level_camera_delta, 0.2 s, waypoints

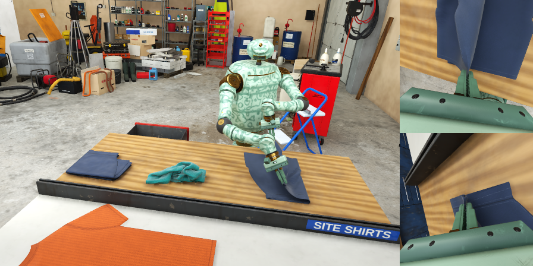R 445 789 1229, 42 79 -45, -83 54 16, 4. L 473 736 1632, 25 97 -6, -94 26 22, 3. Base. Camera 1697, 1 40 92, 100 -3 0

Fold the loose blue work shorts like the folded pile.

R512500497500500500496 L500500500500500500497 B492492500
